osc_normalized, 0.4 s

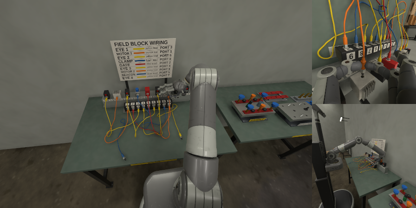R 724 -52 128, 6 66 -75, 2 75 66, 6, tips 0 -17 157, 30 95 176, 0 11 159, -30 94 176. Base. Head -8 47. Camera 19 146 814, 67 -9 -73, -14 -99 0

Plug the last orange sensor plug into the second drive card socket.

[0.075, 0.002, -0.001, 0.001, 0.017, 0.011, 1.00, 0.000, 0.000, 0.000, 0.000, 0.000, 0.000, 0.000, 0.000, 0.000, 0.000, 0.000, 0.000, 0.000, 0.000, 0.000, 0.000, 0.000]
